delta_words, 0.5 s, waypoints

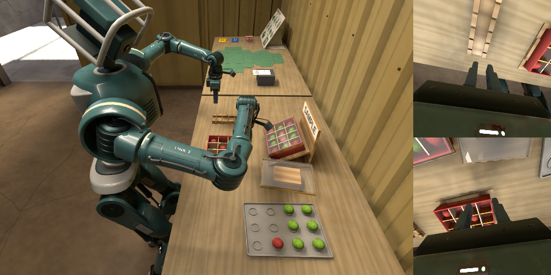R 123 635 713, 0 100 -1, -9 -1 -100, 44. L 24 605 1073, -1 100 -1, -9 -1 -100, 20. Base. Camera 746, -2 62 78, 100 4 0

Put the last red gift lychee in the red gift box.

R right 39 near 187 tipleft 1 L right 0 B500500500
